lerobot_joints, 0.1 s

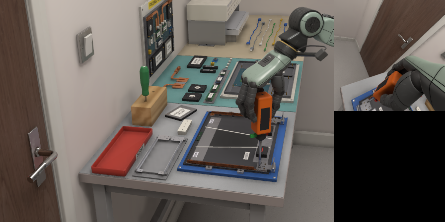R joints -3 -10 126 5 -78 -7, 492 57 174, 3 0 -100, 98 18 3, 35, tips 21 29 148, 31 83 149, 9 83 150, -14 52 67. Torso joints 841. Base. Camera 883 1237 753, -11 -90 -42, -99 14 -5
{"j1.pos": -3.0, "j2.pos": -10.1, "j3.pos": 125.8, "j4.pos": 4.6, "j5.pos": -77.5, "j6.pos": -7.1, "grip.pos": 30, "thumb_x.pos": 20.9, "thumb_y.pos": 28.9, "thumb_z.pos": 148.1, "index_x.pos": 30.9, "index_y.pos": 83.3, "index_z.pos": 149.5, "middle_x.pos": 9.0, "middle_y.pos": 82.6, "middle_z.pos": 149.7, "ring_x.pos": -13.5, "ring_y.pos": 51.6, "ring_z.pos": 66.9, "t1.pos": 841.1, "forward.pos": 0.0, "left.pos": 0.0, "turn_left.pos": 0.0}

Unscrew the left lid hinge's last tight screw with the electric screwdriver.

{"j1.pos": -3.0, "j2.pos": -10.3, "j3.pos": 124.7, "j4.pos": 4.5, "j5.pos": -76.6, "j6.pos": -7.2, "grip.pos": 17, "thumb_x.pos": 25.6, "thumb_y.pos": 75.0, "thumb_z.pos": 128.8, "index_x.pos": 28.3, "index_y.pos": 59.9, "index_z.pos": 141.9, "middle_x.pos": 7.2, "middle_y.pos": 58.6, "middle_z.pos": 139.9, "ring_x.pos": -13.5, "ring_y.pos": 51.6, "ring_z.pos": 66.8, "t1.pos": 840.6, "forward.pos": -0.2, "left.pos": 0.0, "turn_left.pos": 0.0}
